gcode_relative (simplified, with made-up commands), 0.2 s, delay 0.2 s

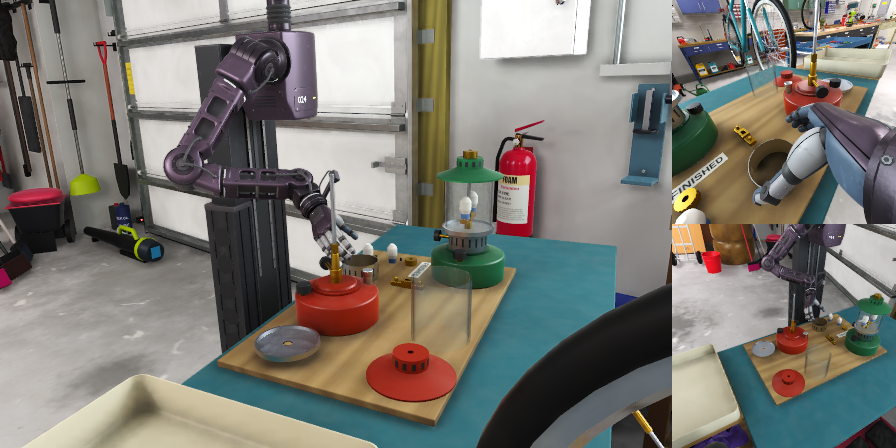R 370 -261 909, 66 25 -71, 35 -94 -1, 81, tips 13 -15 100, 18 93 102, 3 95 103, -10 94 100, -24 92 83. Base. Camera 862 -1260 1281, -45 85 -28, 89 46 -4

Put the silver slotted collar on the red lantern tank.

G91 G1 X5.4 Y2.2 Z-12.2
